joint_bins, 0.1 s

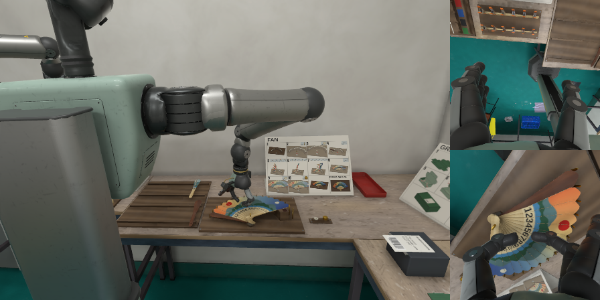R joints 87 69 -116 119 -62 -15 88, 392 -344 73, 3 3 -100, 66 75 4, 19, tips 0 -20 129, 23 102 129, 0 17 131, -23 102 130. L joints 161 55 -143 119 -83 35 -132, 419 359 416, -1 0 -100, 0 -100 0, 126, tips 0 76 145, 23 -74 147, 0 -74 147, -23 -74 147. Torso joints 824. Base. Camera -510 -392 632, 94 11 -33, 10 -99 -5

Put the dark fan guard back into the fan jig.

126 113 131 129 125 126 127 39 128 128 128 128 128 128 128 128 128 128 128 128 128 128 128 128 128 128 128 255 128 128 128 128 128 128 128 128 128 128 128 128 128 128 128 128
